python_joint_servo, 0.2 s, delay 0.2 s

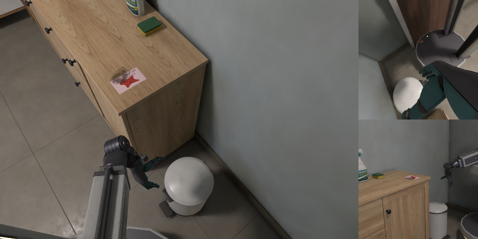R joints -77 74 5 154 90 41, 272 387 735, 76 12 -64, -38 -73 -57, 93, tips 15 -10 122, 21 103 119, 4 105 123, -13 105 119, -28 102 98. Torso joints 556. Camera 242 78 1726, 16 46 -87, 96 -29 2
arm.servo_j([-1.340, 1.290, 0.005, 2.682, 1.570, 0.716])
arm.gripper.move(0.093)
arm.move_thumb(0.015, -0.010, 0.122)
arm.move_index(0.021, 0.103, 0.119)
arm.move_middle(0.004, 0.105, 0.123)
arm.move_ring(-0.013, 0.105, 0.119)
arm.move_little(-0.028, 0.102, 0.098)
torso.move(0.556)

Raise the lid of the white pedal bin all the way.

arm.servo_j([-1.341, 1.287, 0.005, 2.681, 1.568, 0.717])
arm.move_little(-0.028, 0.101, 0.098)
torso.move(0.517)
